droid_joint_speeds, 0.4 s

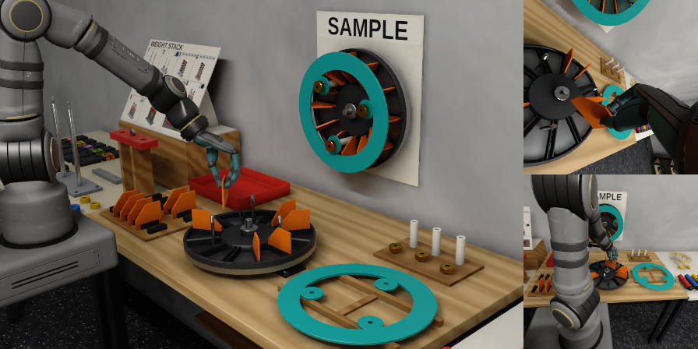R joints -57 -1 -71 132 -57 31 71, 404 -153 992, -12 -13 -98, 74 -67 0, 1, tips 13 33 105, 17 46 106, 4 46 105. Torso joints 576. Base. Camera -351 -1185 1430, 61 73 -31, 76 -65 -4

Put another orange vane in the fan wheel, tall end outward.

[0.52, 0.86, 0.27, 0.00, 0.74, -0.41, 0.11, 1.00, 0.000, 0.000, 0.000, 0.000, 0.000, 0.000, 0.000, 0.000, 0.000, 0.000, 0.000, 0.000, 0.000]
